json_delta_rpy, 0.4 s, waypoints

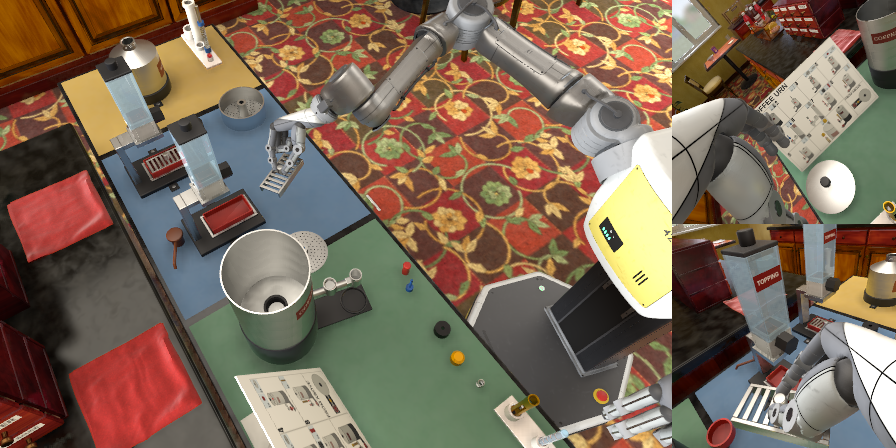R 767 -388 246, 39 53 -75, 73 -68 -9, 1, tips 17 39 133, 17 64 134, 7 48 68, -11 46 60. L 414 279 443, 0 0 -100, -100 -10 0, 77, tips 11 -5 134, 26 -97 136, 7 -98 135, -11 -43 71. Base. Camera 826 291 1076, -14 -51 -85, -96 27 0

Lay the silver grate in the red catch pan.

{"right": {"position": {"x": 27.6, "y": -55.6, "z": -72.7}, "rotation": {"roll": 0.2, "pitch": 0.6, "yaw": -14.4}, "grip": 0.00, "thumb": {"thumb_x": 1.3, "thumb_y": 17.0, "thumb_z": -6.4}, "index": {"index_x": 2.7, "index_y": -16.7, "index_z": -6.3}, "middle": {"middle_x": -0.1, "middle_y": 0.0, "middle_z": 0.4}, "ring": {"ring_x": 0.1, "ring_y": -1.2, "ring_z": 1.0}}, "left": {"position": {"x": 0.1, "y": 0.3, "z": -0.2}, "rotation": {"roll": 0.0, "pitch": 0.0, "yaw": -0.1}, "thumb": {"thumb_x": 0.3, "thumb_y": 0.3, "thumb_z": 0.0}, "index": {"index_x": 0.0, "index_y": -0.1, "index_z": 0.0}, "middle": {"middle_x": -0.1, "middle_y": 1.7, "middle_z": 0.0}, "ring": {"ring_x": 0.0, "ring_y": 0.0, "ring_z": 0.1}}, "base": {"forward": -0.1, "left": 0.7, "turn_left": 0.0}}
